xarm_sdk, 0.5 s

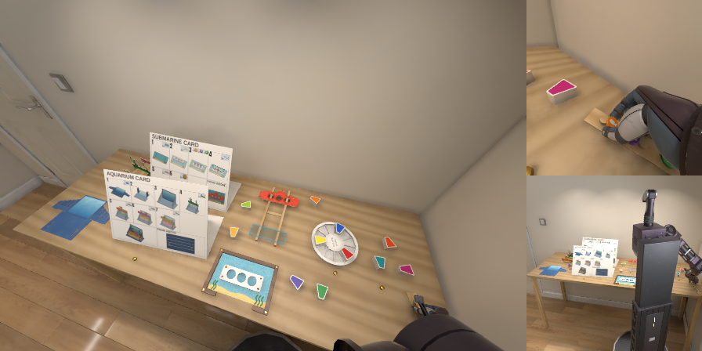R 154 -544 16, 46 -7 -88, -15 -99 0, 9, tips 13 24 105, 13 54 105, 6 37 56, -8 33 50, -18 33 45. Base. Camera 128 -20 764, 69 -14 -71, -21 -98 0
arm.set_servo_cartesian([154.4, -544.3, 15.9, 179.8, -27.8, -8.7])
arm.set_gripper_position(93)
arm.move_thumb(12.7, 24.2, 104.7)
arm.move_index(12.6, 54.4, 105.3)
arm.move_middle(5.6, 36.9, 56.1)
arm.move_ring(-8.1, 33.4, 50.2)
arm.move_little(-17.7, 33.4, 45.2)
base.move(0.0, 0.0, 0.0)

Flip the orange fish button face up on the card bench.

arm.set_servo_cartesian([174.0, -493.9, 66.3, 175.7, -25.7, 4.7])
arm.set_gripper_position(0)
arm.move_thumb(13.8, 36.2, 101.1)
arm.move_index(14.6, 41.7, 101.3)
arm.move_middle(5.6, 37.9, 52.8)
arm.move_ring(-8.1, 33.9, 48.2)
arm.move_little(-17.8, 34.5, 43.0)
base.move(0.1, -0.1, 0.0)
